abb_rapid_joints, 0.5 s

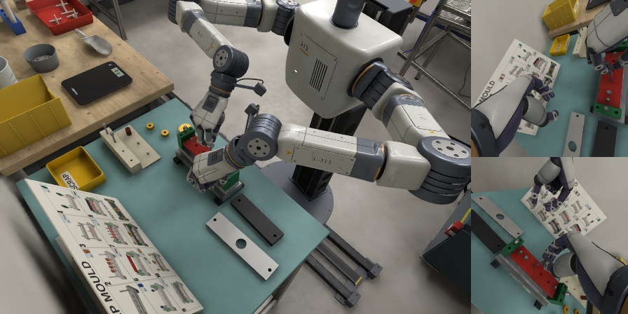R joints 100 25 -90 113 64 -74 68, 506 30 1033, 4 0 -100, 90 42 4, 2, tips 15 38 124, 24 56 125, 6 56 125, -10 43 56, -22 41 51. L joints 117 49 -110 102 96 -52 19, 585 167 1062, 0 0 -100, -82 57 0, 28, tips 15 -25 124, 23 -69 126, 6 -68 126, -10 -40 66, -22 -39 60. Torso joints 663. Base. Camera 784 535 1709, -36 -49 -79, -84 54 5
T_ROB_R: MoveAbsJ [100.3,24.6,-90.1,113.2,64.1,-74.3,68.3], vmax, fine, tool0;
T_ROB_R: g_MoveTo 2.4;
T_ROB_R: Set_thumb [15.1,38.4,124.3];
T_ROB_R: Set_index [24.2,55.8,124.9];
T_ROB_R: Set_middle [6.1,55.8,124.8];
T_ROB_R: Set_ring [-9.8,43.0,56.2];
T_ROB_R: Set_little [-21.7,41.5,50.9];
T_ROB_L: MoveAbsJ [117.3,49.0,-110.4,101.9,96.2,-51.6,18.7], vmax, fine, tool0;
T_ROB_L: g_MoveTo 28.4;
T_ROB_L: Set_thumb [14.9,-24.9,124.4];
T_ROB_L: Set_index [23.2,-68.6,125.8];
T_ROB_L: Set_middle [5.9,-68.0,125.6];
T_ROB_L: Set_ring [-9.8,-39.9,65.8];
T_ROB_L: Set_little [-21.5,-38.6,59.7];
Set_torso [662.7];
Set_base [0.0,0.0,0.0];

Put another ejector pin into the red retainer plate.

T_ROB_R: MoveAbsJ [98.5,24.7,-91.3,113.7,61.5,-73.5,69.3], vmax, fine, tool0;
T_ROB_R: g_MoveTo 0.0;
T_ROB_R: Set_thumb [16.3,50.5,120.2];
T_ROB_R: Set_index [22.6,49.6,122.5];
T_ROB_R: Set_middle [5.7,51.6,123.0];
T_ROB_R: Set_ring [-9.9,43.3,56.1];
T_ROB_R: Set_little [-21.3,41.5,50.8];
T_ROB_L: g_MoveTo 28.3;
T_ROB_L: Set_thumb [14.9,-24.6,124.2];
T_ROB_L: Set_ring [-9.8,-39.9,65.7];
T_ROB_L: Set_little [-21.3,-38.6,59.7];
Set_base [0.0,-0.1,0.0];
